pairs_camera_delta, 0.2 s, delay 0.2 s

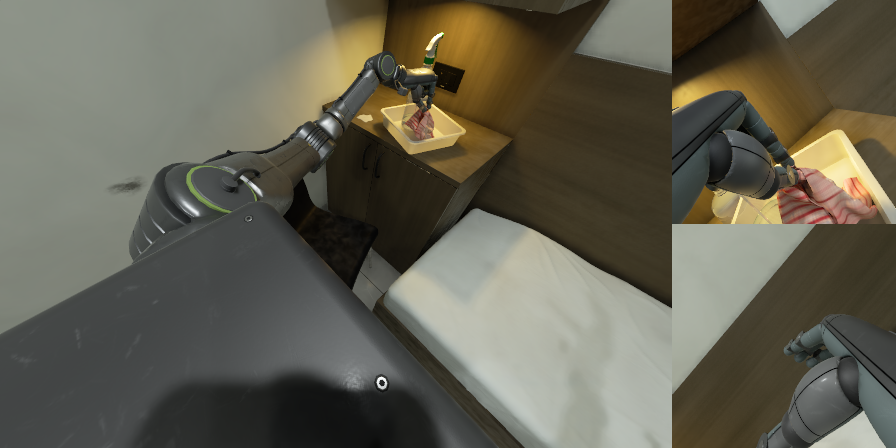R 804 316 308, -1 -79 62, 99 -9 -10, 114, tips 18 -13 147, 25 124 148, 5 125 149, -15 125 145, -33 123 122. L 327 -426 811, 45 39 80, -82 54 20, 0, tips 17 -47 149, 19 -64 150, 8 -54 74, -12 -51 67, -26 -49 60. Camera 1361, 0 -61 -79

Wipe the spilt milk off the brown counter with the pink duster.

R: position x=+0 y=+0 z=+0 rotation rx=+0.1 ry=+0.1 rz=+0.0 | L: position x=-12 y=-30 z=-42 rotation rx=+6.8 ry=+3.9 rz=-16.3 thumb thumb_x=+5 thumb_y=-37 thumb_z=-17 index index_x=+8 index_y=+38 index_z=-19 middle middle_x=+0 middle_y=+1 middle_z=+1 ring ring_x=-1 ring_y=+1 ring_z=+1 little little_x=+1 little_y=+1 little_z=+0
